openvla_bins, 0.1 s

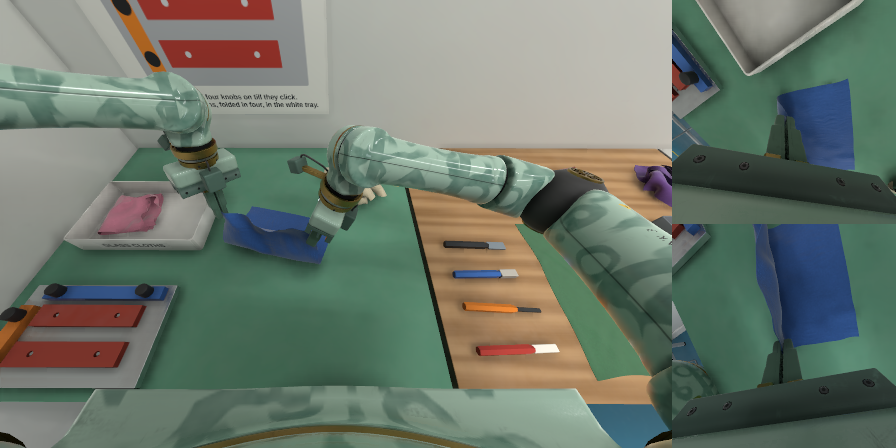R -46 30 459, -38 60 70, 25 -67 70, 2. L -250 -27 485, -5 72 69, 69 -47 55, 2. Base. Head 0 55. Camera 1290, 0 -57 -82

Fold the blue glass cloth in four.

130 125 133 122 127 129 7 130 124 133 122 127 129 13 128 128 128 128 128
